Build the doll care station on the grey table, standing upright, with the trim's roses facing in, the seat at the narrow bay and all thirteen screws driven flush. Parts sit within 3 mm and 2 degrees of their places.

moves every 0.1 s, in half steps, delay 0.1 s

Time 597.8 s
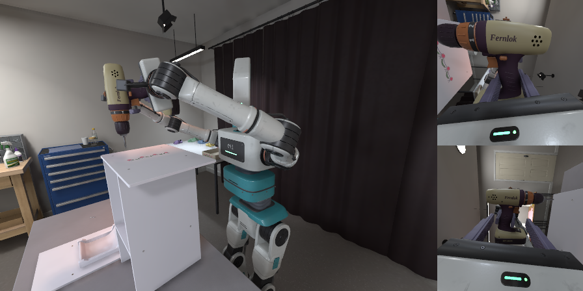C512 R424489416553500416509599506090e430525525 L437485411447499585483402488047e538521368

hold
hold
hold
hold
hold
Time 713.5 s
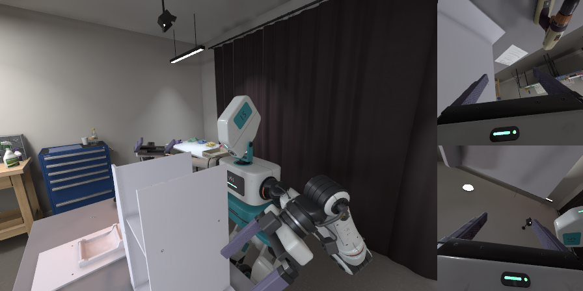C512 R434529451554449433583519552128e428590560 L501587327426567488509492401128e588602361

R531410560483494496500
R527432546485496496500
R518452534490498497500
R510474519
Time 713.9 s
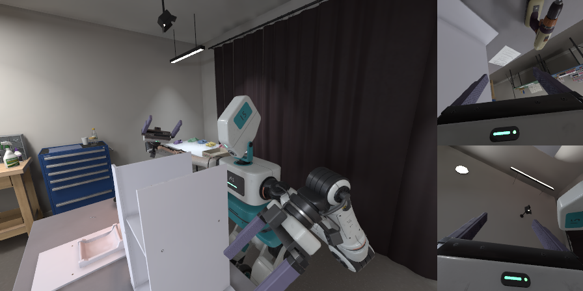C512 R439512462554441441582522553128e428588563 L503585326427566484512490401128e588602361

R503492505497498500500
R500500500
hold
hold
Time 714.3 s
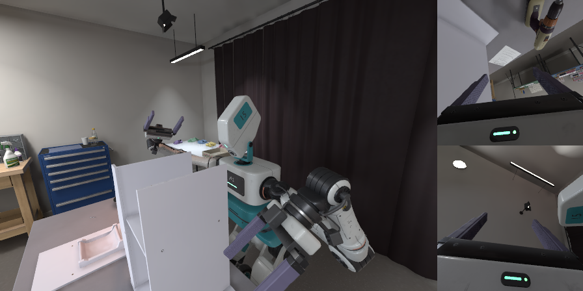C512 R441509464555439443581523553128e429588563 L502585326427566484512490401128e588602361

B496500503
B488500508
B478500514
B468499519
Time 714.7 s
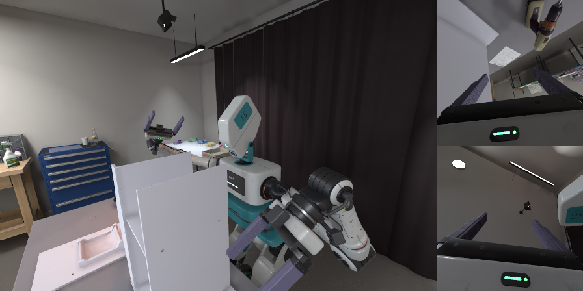C512 R443509464556439444581523554128e431588563 L508585327427566483514490401128e595602364

B460499524
B454499528
R503500500 L503498500 B448499532
R501500499 L503500500 B442498536
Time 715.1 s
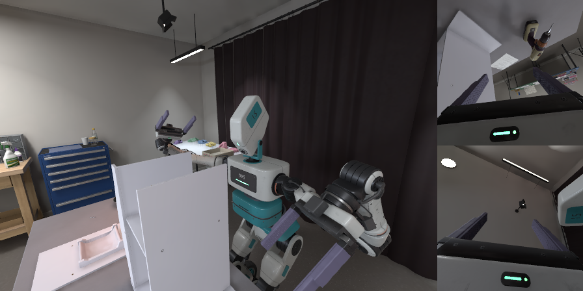C512 R461509467560439448576524561128e442588564 L536585335429566478521490403128e622602380

B437498539
B434497541
B432497542
B432497542
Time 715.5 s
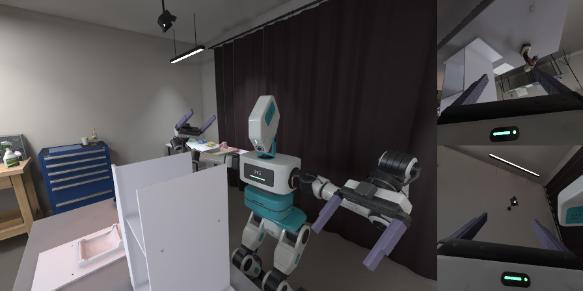C512 R488509473566439456568524569128e458588567 L579585351432566469533490406128e660602408

B432498542
L500500500 B434498541
B437498539
B441497536
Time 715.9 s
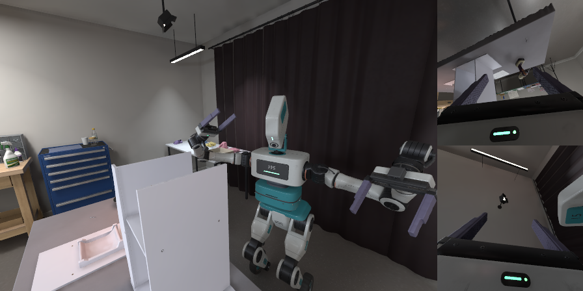C512 R516509483571439465559524577128e473588572 L621585374436566461545490411128e693602440

B446498533
B452499530
B460499526
B468499520
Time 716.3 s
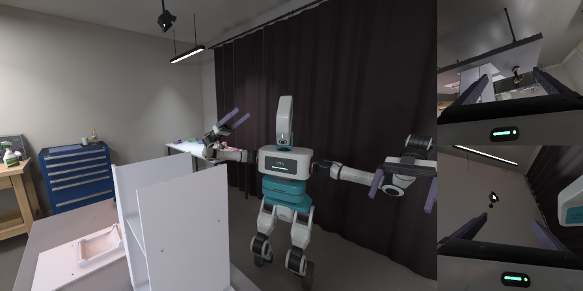C512 R536509493574439472551524583128e484588578 L651585395440566454553490416128e716602466

B476500515
R497502499 L495502498 B484500510
hold
hold
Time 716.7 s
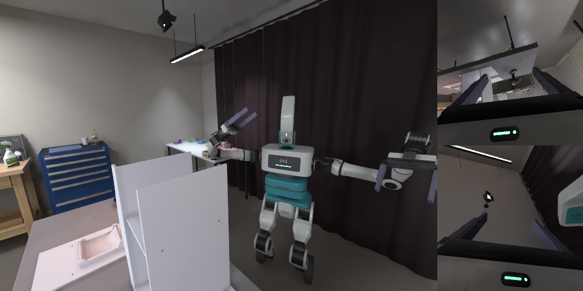C512 R544509498575439475547524585128e487588580 L663585404442566452556490418128e722602475

hold
hold
R501498502
hold
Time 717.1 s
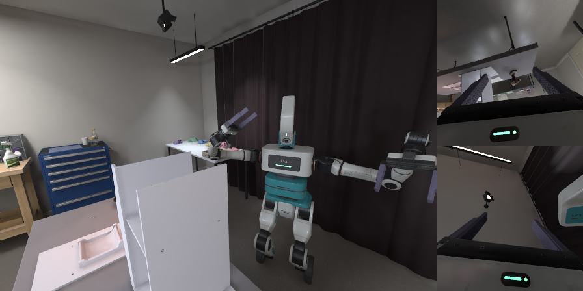C512 R543509498575439475548523585128e487588580 L662585404442566452556490418128e722602475

hold
hold
R500526496497500519500 L464512486496508495500
R498556490494498537460 L429524473489518489500
R491586482492498551460 L398538466482530483500
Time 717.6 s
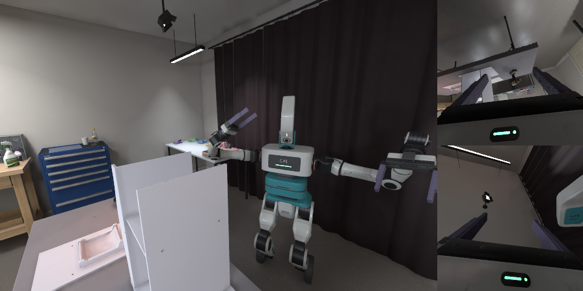C512 R544511498578443476546527585128e487587579 L660586403442566453554488417128e720602473

R490608485492498559460 L386546469476540477460
R488620487491498564500 L386550475472548473460
R484624487490498565460 L393548481469550472460
R482624488488498565460e514468475 L401546484468552470500
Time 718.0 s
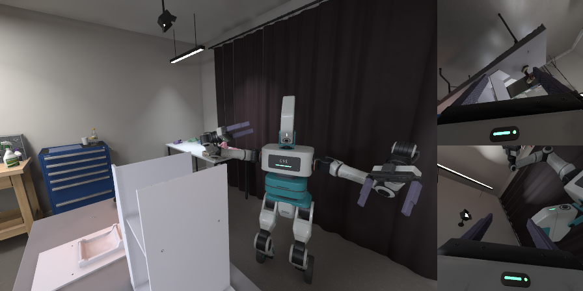C512 R541536494597484480525551582088e490581572 L633597396441570460519464409128e702608461

R478628487490498567460 L407544490468552470460
R472628490490498567460 L413542492469552472460
R469630487490498565500 L415542493469552472460
R464628485490498565460 L416542495468552470460
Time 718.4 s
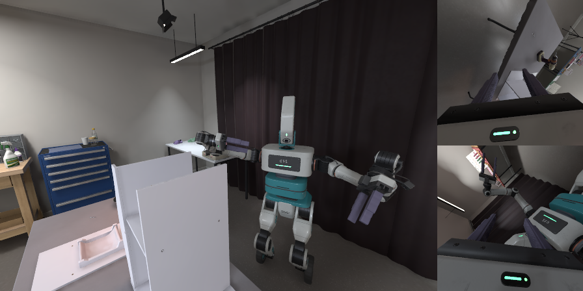C512 R535564492593531481495563577059e492576569 L613607394442574467474444421049e688608455

R459626484490498565460 L417542497468552470460
R454624482490498567460 L419542498468552470500
R450620479490500567460e499488518 L421540497468552470500
R447616476488500565500e497490519 L422540499469552472500
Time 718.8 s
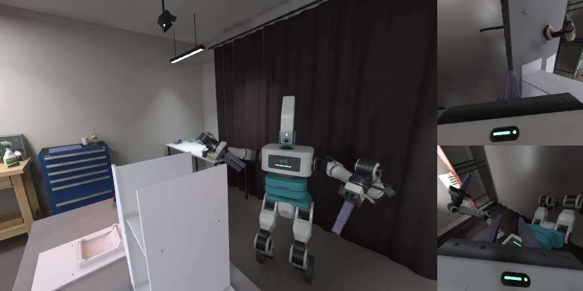C512 R526592488569570478463559572043e492575571 L595616393448580471434440454000e674606452

R442614474488498565468e496496517 L423540501469552472500
R439610471490498565500 L422540499468552470500
R438604469490500565500 L423542501468552470500
R434600466490500565500 L423542501468552470500
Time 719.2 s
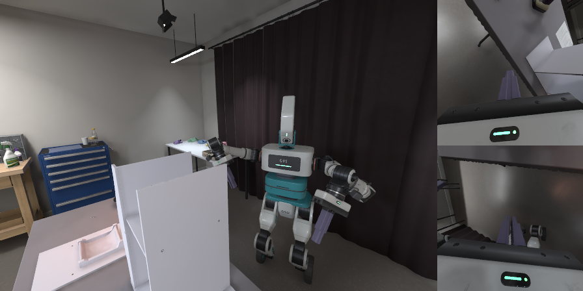C512 R515614483534590473440543567006e491574573 L580624393454584471413450493000e663604452

R434592466490498565500 L425540500469550472500
R439582467490498560500 L429536501472548473500
R444570469489498552500 L436534502475544476500
R455552473491500542500 L449524501479534480500
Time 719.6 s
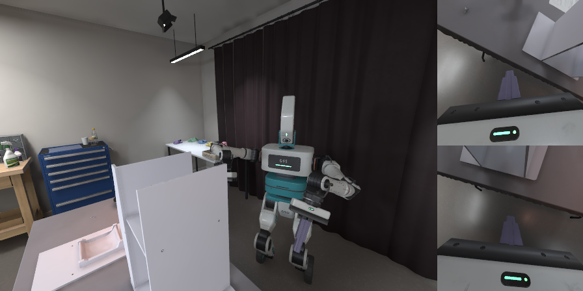C512 R501634475490594466425515564000e491576572 L563633393462587469411474536000e647601454

R468536480493500531500e506500483 L463518500484524487500
R483518490496500517500 L480510499491514493500
hold
hold
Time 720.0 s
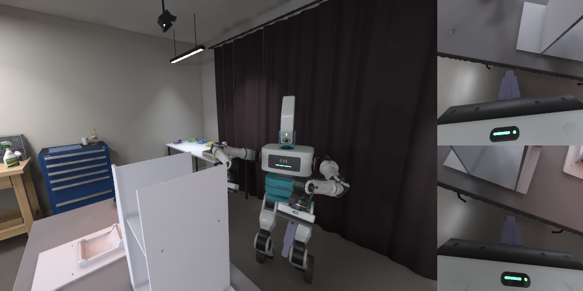C512 R494643471469587461422500563000e492576568 L555638394465587465418489556000e638600457

hold
hold
hold
B500500498
B500500492
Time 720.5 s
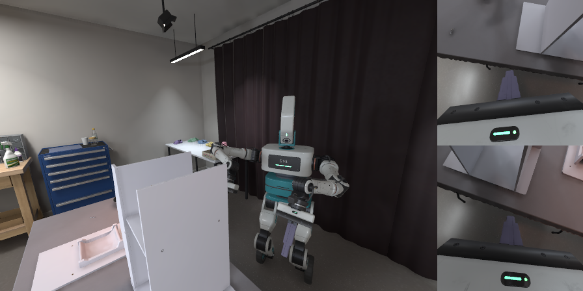C512 R494643471469587461422500563000e492576568 L555637394465587465418489556000e638600457

B500500484
B499500475
R498500501 L498500501 B499500466
R499500503 B499500458
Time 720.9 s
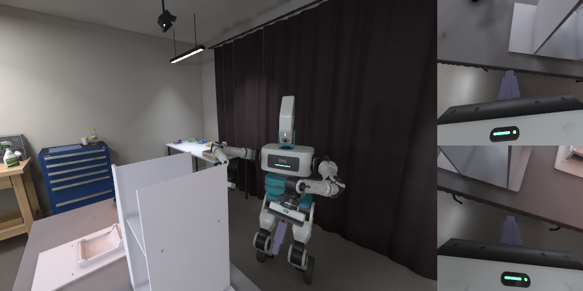C512 R488643479466587463426500568000e492576574 L544638398463587467421489561000e633600456

L496498502 B498500451
R498500501 B498500444
B498500438
B498500433
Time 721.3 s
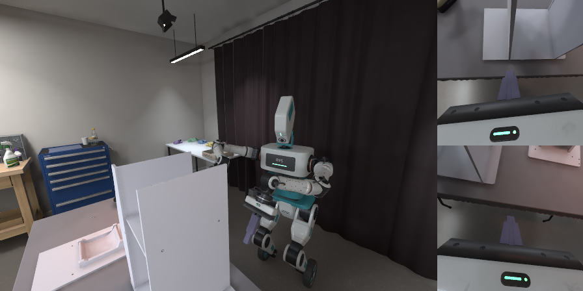C512 R476643502461587469438500578000e495576594 L518637413458587474432489572000e616600457

R501500502 L498502501 B498500428
B497500424
B497500422
R500500500 B497501420
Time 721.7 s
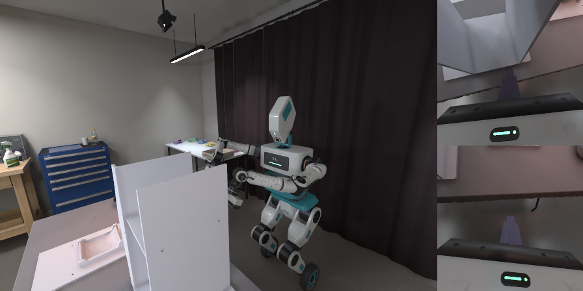C512 R464643542455587480460500592000e507576630 L482638446453587485452489587000e585600464

B498501419
L500498500 B498500419
B497500420
B497500422
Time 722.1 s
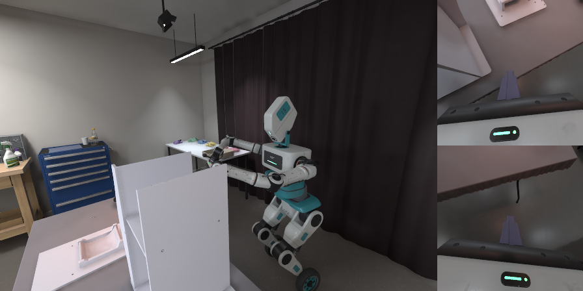C512 R462643578451587490480500598000e520576651 L459638480451587495472489595000e566600473

B498500425
B498500429
B498500433
L501500498 B498500439
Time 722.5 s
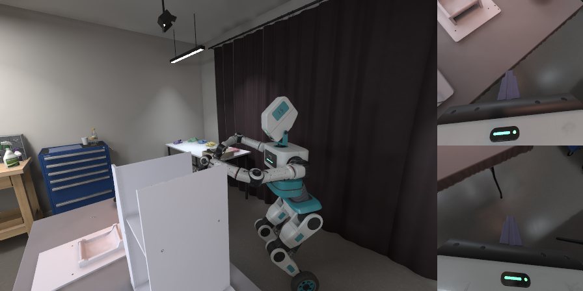C512 R469643618450587502506500600000e547577677 L442637524452587508497489599000e542600494

L500500498 B498500445
B498500452
R500500498 L500500498 B499500460
B499500468
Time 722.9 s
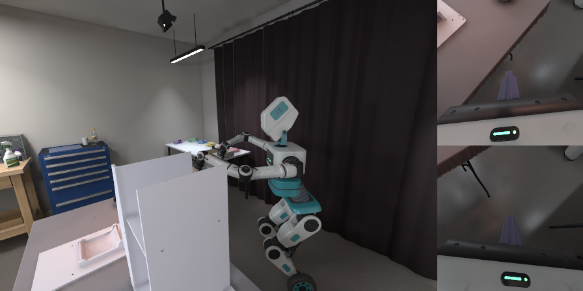C512 R478643639451587509519500598000e561577686 L438637550453587514510490599000e534600504

R498500498 B499500476
L500500498 B499500484
R498500498 L500498496 B500500492
B505500494
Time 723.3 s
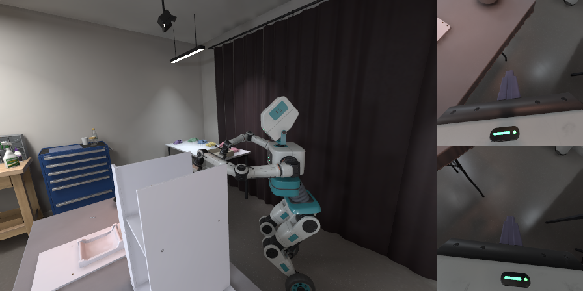C512 R483643649452587512526500597000e571576690 L437637562454587517517490598000e529600511

B515500487
B528500476
R500504504 L498504506 B540499465
B549498456
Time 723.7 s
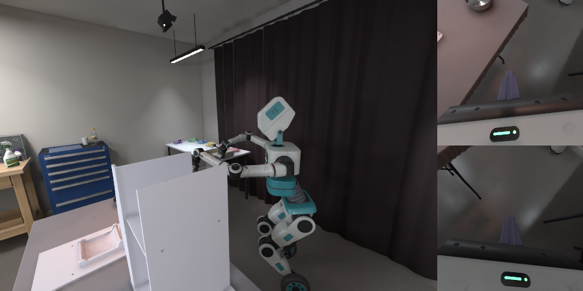C512 R477643660453587516532500595000e568576695 L426637576455587521524489597000e514600520

B556497450
B561497445
B563497443
L500500502 B562497444
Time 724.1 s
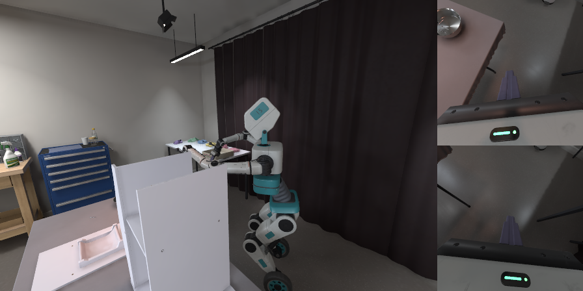C512 R469643684456587522545500589000e564576705 L406637609459587527537489592000e490600537

B559497447
B553497452
L499500498 B545498459
B535499468
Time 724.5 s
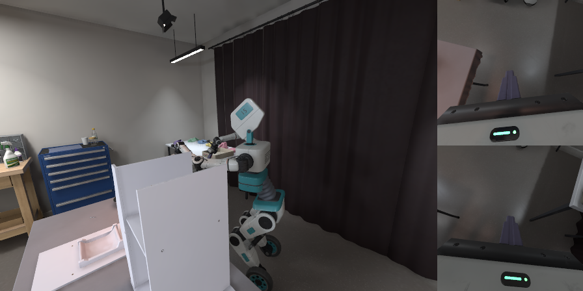C512 R463643713460587529559500581000e561577718 L389638648464587533551489585000e460600565

B524500479
B511500490
R499498496 L500498496 B504500501
B505500510
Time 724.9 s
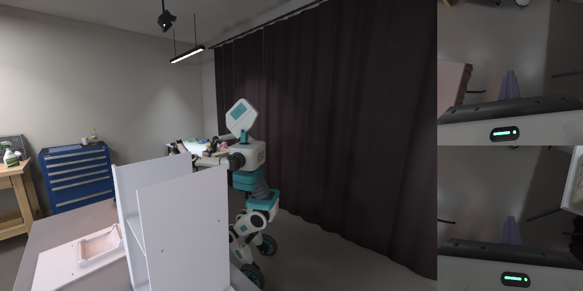C512 R462643723461587531563500578000e560577724 L385638662465587534556490582000e449600579

B511500518
R499502503 B517500526
R498500501 L497500499 B523501534
B529501542
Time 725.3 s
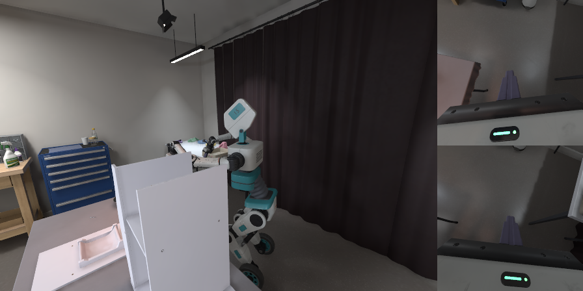C512 R450643719459587529558500582000e550577726 L377637653463587532550489586000e446600575

B534501549
L500502500 B537502556
R500500498 B541503561
L499502496 B544503567
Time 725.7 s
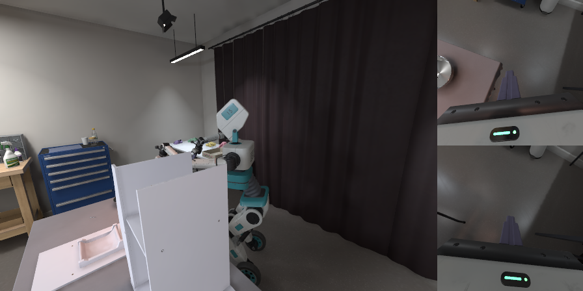C512 R418643706455587522544500590000e518576729 L356637629458587526536489593000e437600564

B547503571
B550503575
R498500500 B552504578
L500500498500498500500 B553504580
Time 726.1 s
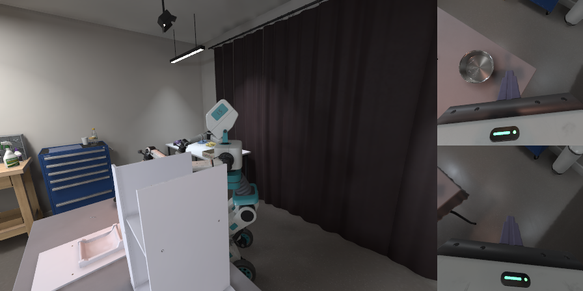C512 R372643675451587510521500598000e458576721 L332637586453587515512489599000e426600540

R500500498 B553504581
B553504581
B553504581
B552504579
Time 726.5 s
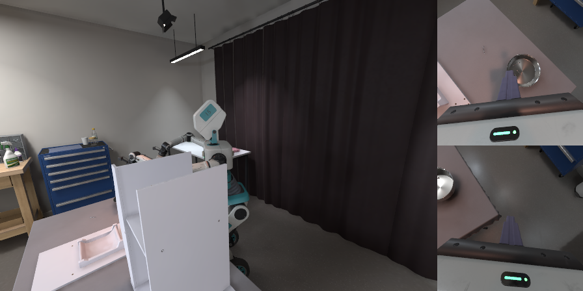C512 R341643641451587499499500600000e420576707 L321637544451587504489489599000e423600523

B551504577
B549503574
L500500500 B546503569
B542503564
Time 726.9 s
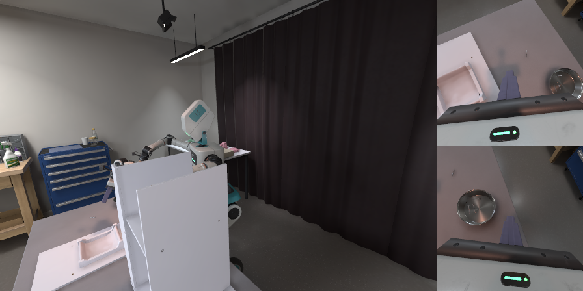C512 R316643597452587488476500597000e377576680 L319638498451587493467489594000e423600502

B539502559
B535501553
R500500503 L499500502 B530501546
B525501538
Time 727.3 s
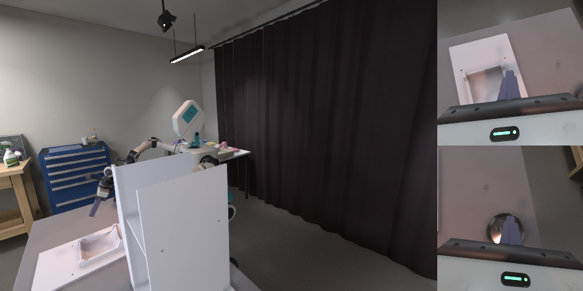C512 R303643558455587479458500591000e344576646 L325638462454587484449489586000e428600483

L500498503 B520501531
B515500523
L499498501 B510500514
R499498504 L497498503500502500500 B504500506
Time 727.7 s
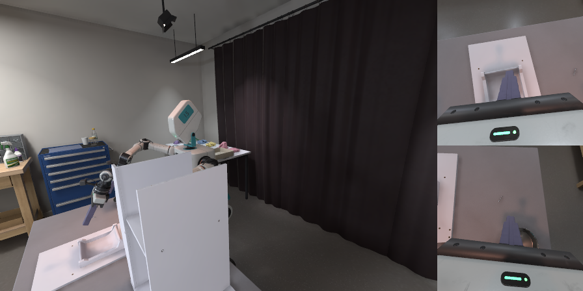C512 R301643542457587476451500587000e335576633 L329638448455587480443489582000e430600476

hold
hold
hold
hold
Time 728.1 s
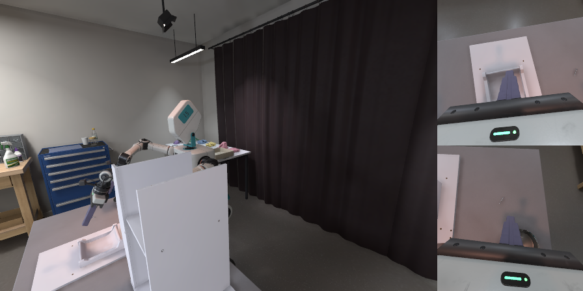C512 R301643542457587475451500587000e335576634 L329637448455587481444489582000e430600477

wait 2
L500500500 B506500509
B517500525
R499502496 B525501536
L500506494 B525501535
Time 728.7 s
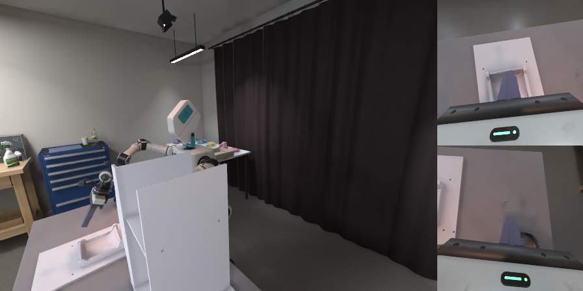C512 R300642532458587473447500585000e327576622 L332637440456587478440489579000e432600471

B516500522
hold
L498496507
R500498503
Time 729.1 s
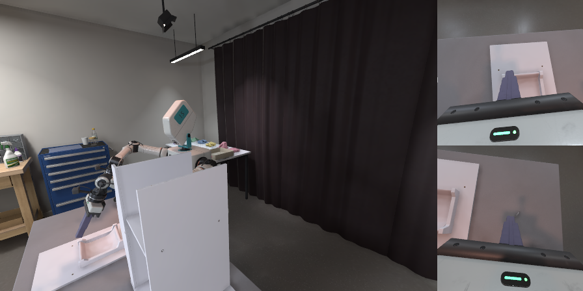C512 R298643520460587471442500582000e323576614 L336638429457587476436489576000e434600468

hold
hold
hold
R503510480 L509496534499500498500
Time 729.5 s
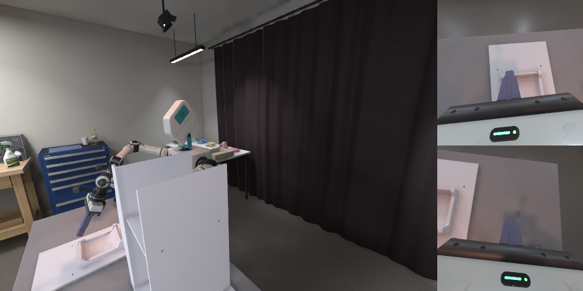C512 R298643520459587471442500582000e323576615 L336637430457587476436489576000e434600468

R507522457500498500500 L518494569496502498500
R511532436500496500500 L538506585495502496500
R512536425500496500500 L555524574494504495500
R512540417500494500500 L561550514494504495500
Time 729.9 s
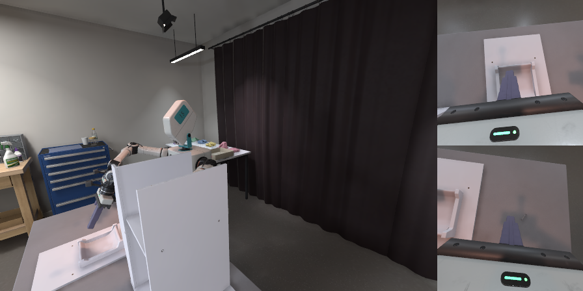C512 R300649508460587471441500580000e324579602 L344639446458587473437494577000e442607463

R512540415498494501500 L556570444496502495500
R512540417498496501500 L546576406496502495500
R511538423498496501500 L539570397
R509534433498496501500 L530560401498502497500
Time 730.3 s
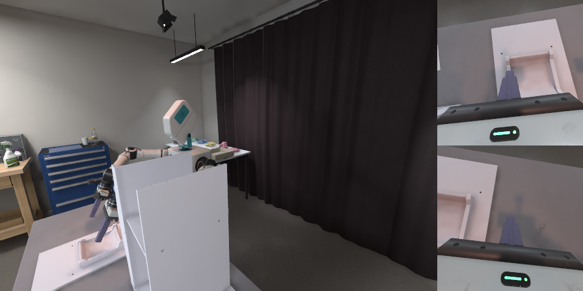C512 R303657492461587470438500579000e327584588 L353652432460587471438498578000e451613460

R509528443498496501500 L524550410
R506522455 L519538430497502500500
R504514466498498501500 L514526449
R502508483 L506514472497500500500
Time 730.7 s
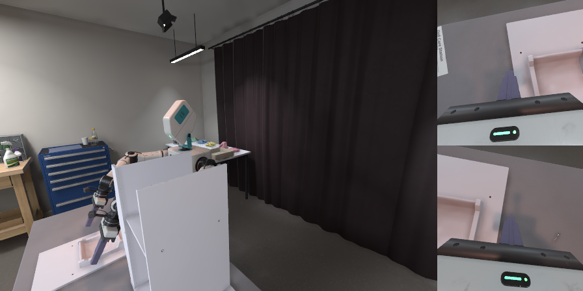C512 R305663479462587468436500577000e333590575 L358663413460587470439499579000e455615459

hold
R500500500
hold
hold
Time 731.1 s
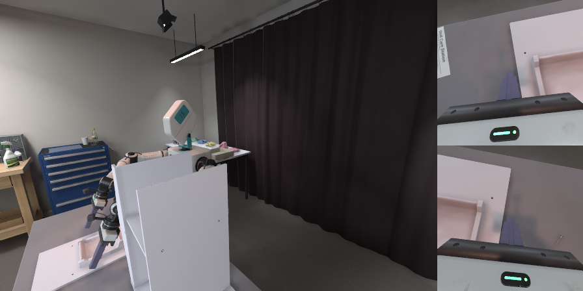C512 R305663479462587468436500577000e334591574 L358663412461587469439500579000e454616459

hold
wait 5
R500516500 L498518501
R502532499 L495534504
R505538496502500499500 L494538505
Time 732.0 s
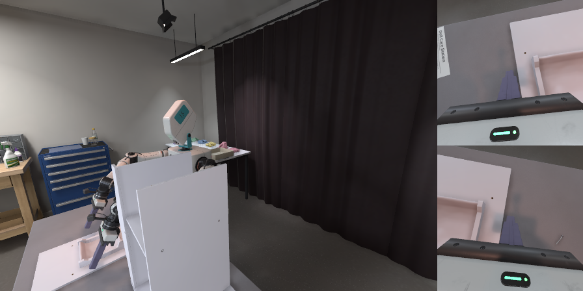C512 R305664479462587468436500577000e334591574 L358664412461587469439500579000e454616459

R504532495 L495530504501500502500
R505526496 L496526505
R503522498 L496522505
L498512504
